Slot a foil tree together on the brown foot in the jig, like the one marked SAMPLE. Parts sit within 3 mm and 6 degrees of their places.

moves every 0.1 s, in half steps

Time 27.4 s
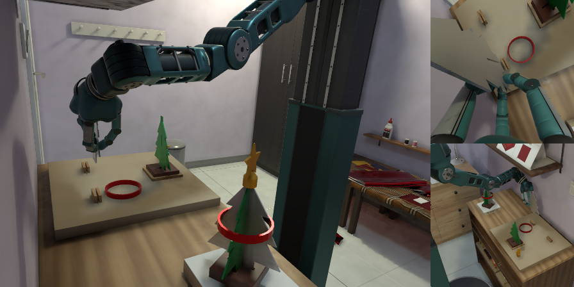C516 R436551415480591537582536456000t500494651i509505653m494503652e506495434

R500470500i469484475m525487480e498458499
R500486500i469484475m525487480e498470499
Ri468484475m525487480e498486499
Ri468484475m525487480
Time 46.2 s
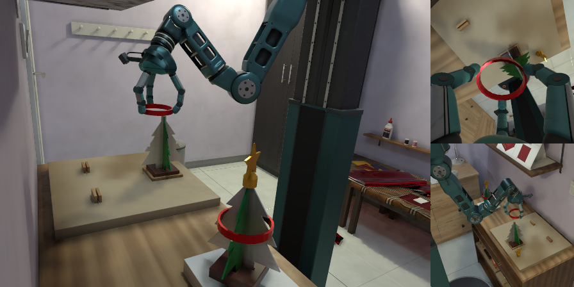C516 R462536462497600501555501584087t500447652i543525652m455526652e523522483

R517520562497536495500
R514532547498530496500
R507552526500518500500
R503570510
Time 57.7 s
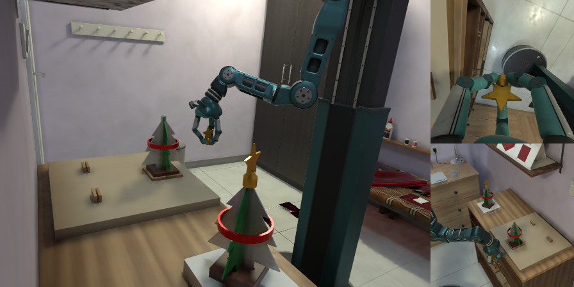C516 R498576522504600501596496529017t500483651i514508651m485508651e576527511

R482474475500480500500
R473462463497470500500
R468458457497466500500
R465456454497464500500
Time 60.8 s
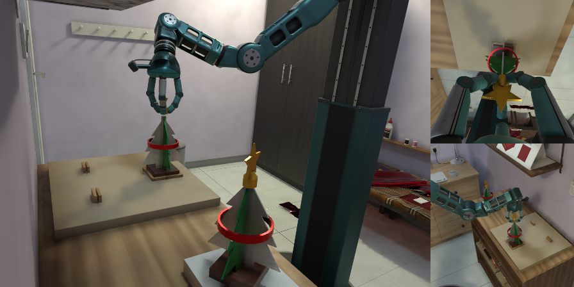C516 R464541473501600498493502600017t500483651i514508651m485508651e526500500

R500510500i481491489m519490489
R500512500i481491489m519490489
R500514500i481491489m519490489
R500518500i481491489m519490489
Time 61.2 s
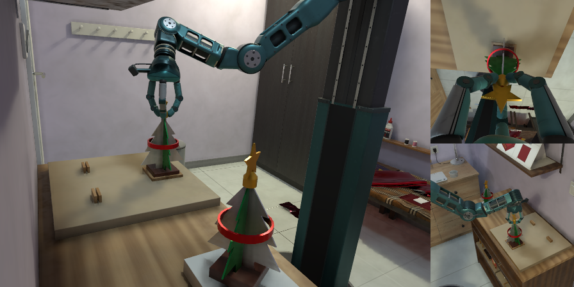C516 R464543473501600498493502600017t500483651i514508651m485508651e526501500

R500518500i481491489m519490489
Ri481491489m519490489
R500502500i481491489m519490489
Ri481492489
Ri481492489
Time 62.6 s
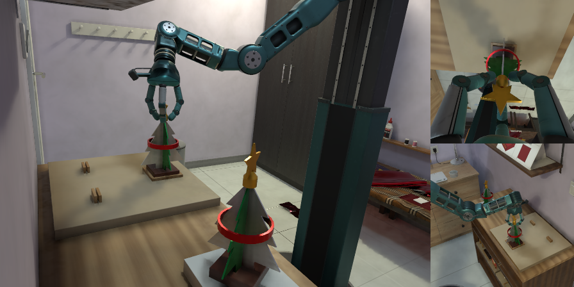C516 R464546473501600498493502600032t500475652i521512652m479512652e527501500

hold
Rt500495500
hold
R500496500m499501500
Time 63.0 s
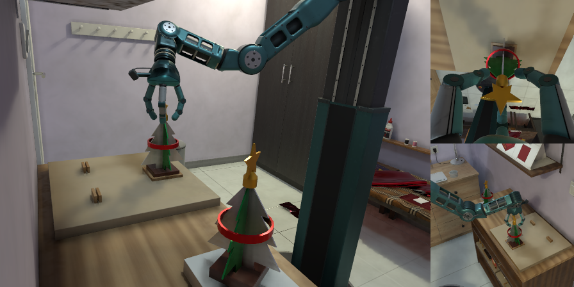C516 R464546473501600498493502600052t500465652i530517653m471517653e527501500

R500480500499500504500
R500462500497500508500
R506444502493500512500
R511432506488500518500
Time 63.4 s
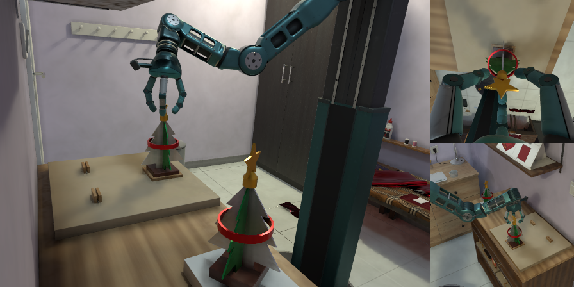C516 R464538473496600496493504600053t500465652i530517653m470517653e528502501

R518432509486500524500
R527438514484500526500
R535446520484500526500
R538454523484500526500
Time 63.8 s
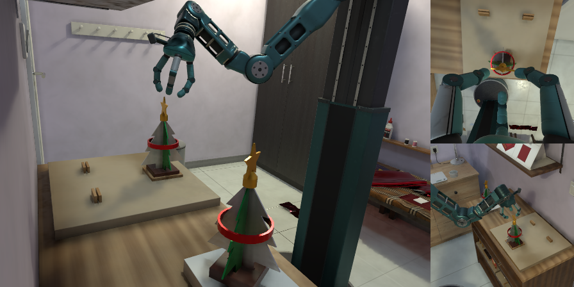C516 R469525475477596485491514599053t500465652i530517653m470517653e535509505

R538462523487500523500
R533472519491500518500
R518484509494500511500
R506496502
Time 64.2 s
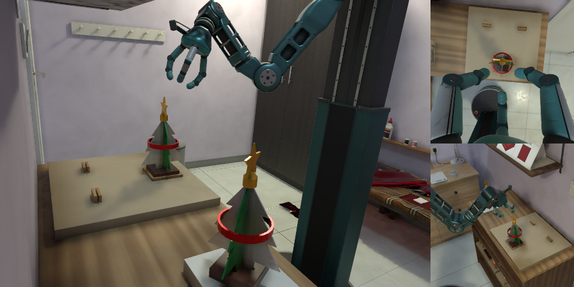C516 R475518479464590478489520597053t500465652i530517653m470517653e543514509

hold
hold
hold
hold
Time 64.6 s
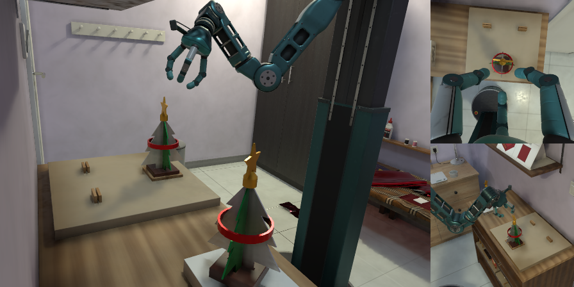C516 R475518479464590477489520597053t500465652i530517653m470517653e543514509

hold
hold
hold
hold
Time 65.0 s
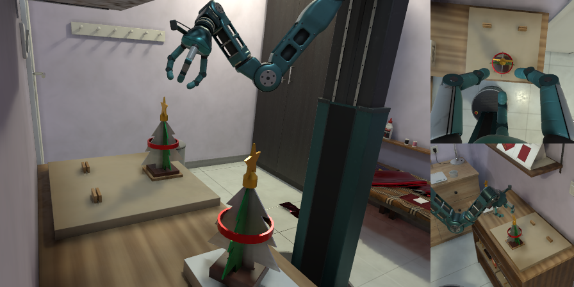C516 R475518479464590477489520597053t500465652i530517653m470517653e543514509

hold
hold
hold
hold
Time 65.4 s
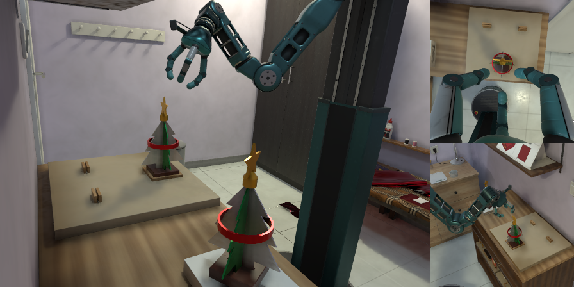C516 R475518479464590477489520597053t500465652i530517653m470517653e543514509

done
